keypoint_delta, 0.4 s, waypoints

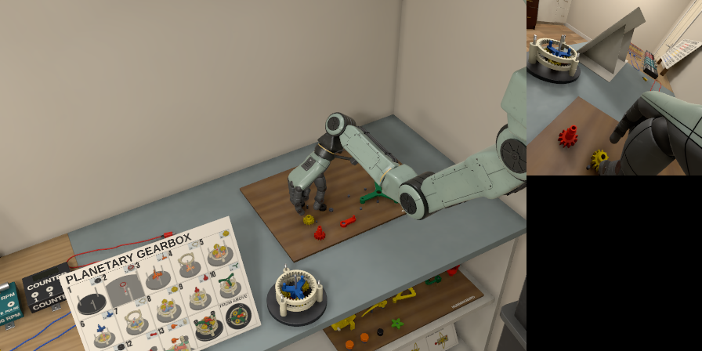R 42 1207 1297, -1 99 -11, -90 -5 -43, 17, tips 20 29 148, 21 79 150, 8 52 89, -13 48 80. Base. Camera 1271, -5 64 77, 100 8 0

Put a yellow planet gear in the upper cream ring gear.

R500511500496500498504501502t500503500i500500500m500500500r500501499 B500500500
